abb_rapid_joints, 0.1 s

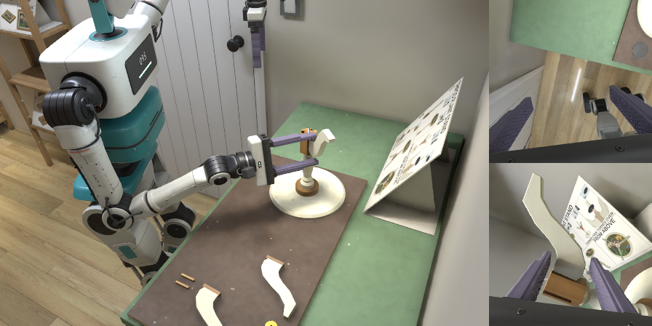R joints 6 6 -10 111 -150 26 -125, 612 -113 1012, 92 38 1, 10 -24 -97, 64. L joints -30 135 35 102 127 -80 34, 432 297 1098, 0 0 -100, 0 -100 0, 128. Torso joints 383. Base. Camera 598 -972 1652, -15 77 -62, 99 14 -8
T_ROB_R: MoveAbsJ [5.6,6.1,-10.1,110.6,-150.2,26.3,-125.0], vmax, fine, tool0;
T_ROB_R: g_MoveTo 64.4;
T_ROB_L: MoveAbsJ [-29.5,135.4,35.4,102.3,127.2,-79.7,34.2], vmax, fine, tool0;
T_ROB_L: g_MoveTo 128.0;
Set_torso [383.3];
Set_base [0.0,0.0,0.0];

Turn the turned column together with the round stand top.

T_ROB_R: MoveAbsJ [4.4,6.7,-9.8,112.0,-150.0,26.3,-124.8], vmax, fine, tool0;
